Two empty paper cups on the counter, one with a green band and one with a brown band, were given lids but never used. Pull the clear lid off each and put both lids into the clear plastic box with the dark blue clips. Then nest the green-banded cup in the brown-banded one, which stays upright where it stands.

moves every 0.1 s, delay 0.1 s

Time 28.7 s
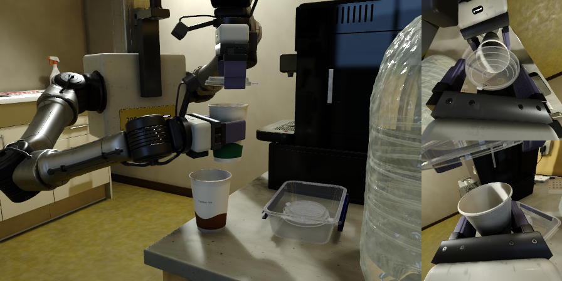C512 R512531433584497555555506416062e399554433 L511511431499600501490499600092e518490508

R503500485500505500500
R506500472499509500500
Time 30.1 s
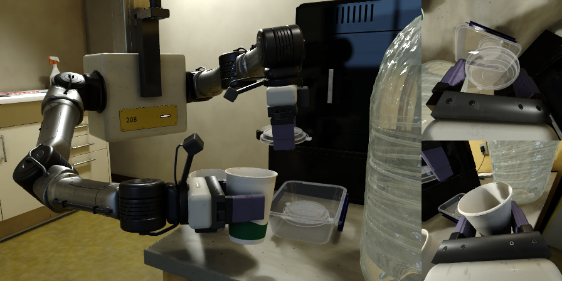C512 R520554391599501514514501401062e412557437 L538538429511599509523489597092e518505504

R500521500 L526538501503510497500
R499515500 L518528501502507497500e493516497
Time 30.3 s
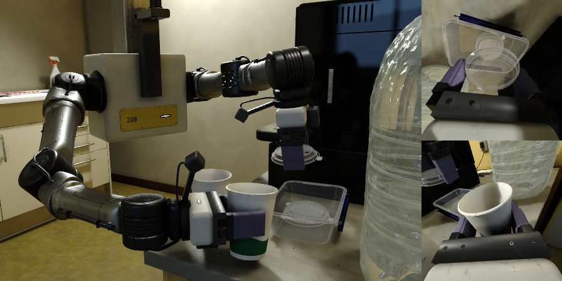C512 R520561391599501514514501401062e413560438 L544548429514599510530486594092e519510504

R499512500500500500532 L512517501501504498500e503510500
R500507500 L506507501500502499500e506503503
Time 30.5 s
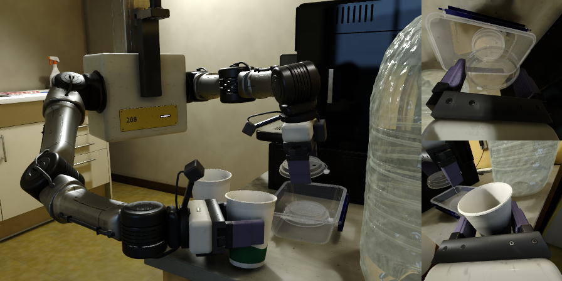C512 R520565391599501514514501401062e414561439 L549555430517598511536483592092e518514503

L503502500e505501502
Le501500501
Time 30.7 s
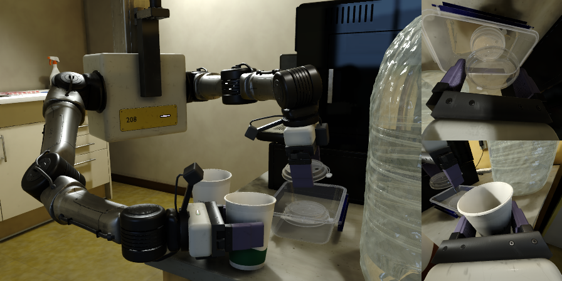C512 R520565390599500514514501401062e414562439 L550556430518598511537483591092e519515504

L499500501
R500499500
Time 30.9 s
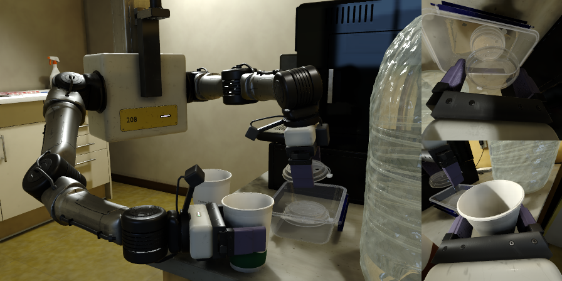C512 R520566391599501514514501401078e414562440 L550557430518598511537483591092e519515504

hold
hold
